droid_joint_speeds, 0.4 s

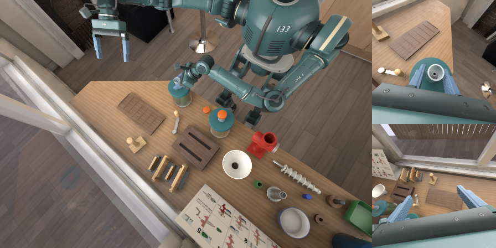R joints 107 53 -67 63 -87 84 -12, 613 -385 403, 64 29 -71, 41 -91 -1, 110. L joints 77 -6 -71 83 -123 66 23, 470 -232 175, 34 -61 -71, -88 -48 0, 42. Torso joints 408. Base. Camera 754 185 885, -18 -32 -93, -63 77 -14

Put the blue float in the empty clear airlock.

[0.00, 0.00, 0.00, 0.00, 0.00, 0.00, 0.00, 0.00, 0.04, 0.07, 0.04, 0.14, 0.04, 0.08, 0.05, 0.62, 0.000, 0.000, 0.000, 0.000]
